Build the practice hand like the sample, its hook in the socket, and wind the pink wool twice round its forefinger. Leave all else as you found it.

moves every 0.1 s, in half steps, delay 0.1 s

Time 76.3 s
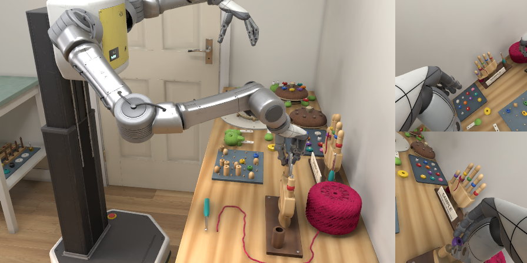C526 R566646494503600502586497552011t516536634i526565635m506563635r489547560e457601473 L534576591500600500402500522104t509510633i525388635m506387635r489387631e518543685

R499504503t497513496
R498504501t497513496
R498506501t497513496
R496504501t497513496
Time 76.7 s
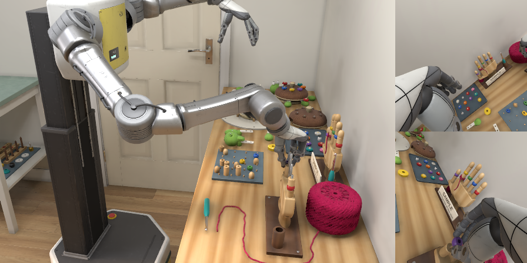C526 R566647494503600502586497552011t516536634i526565635m506563635r489547560e457602473 L534576591500600500402500522104t509510633i525388635m506387635r489387631e518543685

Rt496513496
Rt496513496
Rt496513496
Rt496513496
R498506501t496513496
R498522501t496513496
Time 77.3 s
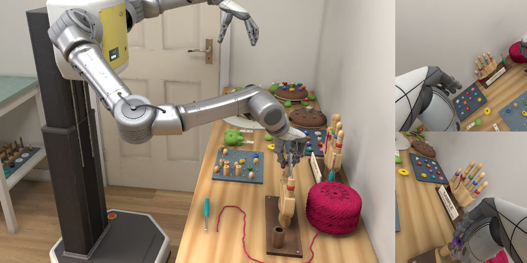C526 R566648495503600502586497552011t516536634i526565635m506563635r489547560e456602473 L534576591500600500402500522104t509510633i525388635m506387635r489387631e518543685

R499526503t498507498i499496499m500498499
R499516503t500499500i500499500m500499500
Ri500501500m500501500
hold
